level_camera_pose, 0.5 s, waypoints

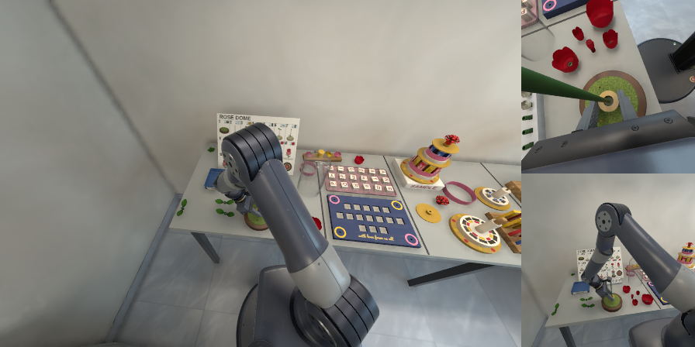R -5 716 385, 56 83 -6, -11 0 -99, 35. Base. Head 6 50. Camera 778, 0 77 64, 100 0 0
R499679346556583494489500401035 B500500500 E500500

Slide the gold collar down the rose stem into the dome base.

R499681346556583494490500401033
